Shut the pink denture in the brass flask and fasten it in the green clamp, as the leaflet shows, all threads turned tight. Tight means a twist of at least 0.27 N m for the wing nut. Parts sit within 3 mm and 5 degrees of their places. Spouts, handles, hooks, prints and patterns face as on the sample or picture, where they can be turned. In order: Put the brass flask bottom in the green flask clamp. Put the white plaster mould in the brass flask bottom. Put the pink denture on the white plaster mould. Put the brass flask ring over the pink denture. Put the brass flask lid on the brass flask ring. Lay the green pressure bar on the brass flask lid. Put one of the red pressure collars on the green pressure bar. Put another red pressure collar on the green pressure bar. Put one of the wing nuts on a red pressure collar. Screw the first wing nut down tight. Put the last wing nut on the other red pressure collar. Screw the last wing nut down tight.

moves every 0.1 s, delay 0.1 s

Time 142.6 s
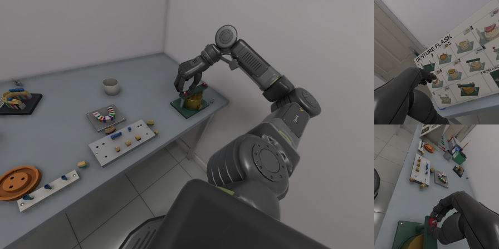C549 R513586365496600502407497464013t514532624i524561625m506561625r490542560l478540554e592557328 L387560189471594518580534451096t515512623i521394624m504394625r487393622l472396602e457534099 E440543

Rt501500500i500500501m500499500
Rt500499500i500501500m500501500
Rt500498500i500502499m500502500
Rt500497500i500502499m500503500
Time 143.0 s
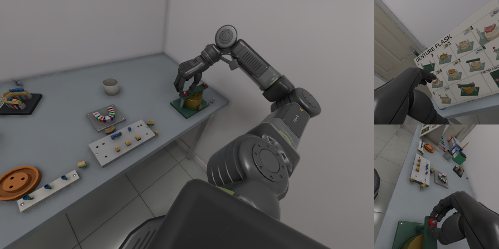C549 R513586365496600502407497464015t514532624i524562626m506562626r490542560l478540554e592557328 L387560189470594518580534451096t515512623i521394624m504394625r487393622l472396602e457534099 E440543

Rt500496500i500503500m500503500
Rt500495500i500503500m500503500
Rt500494500
Ri500501500
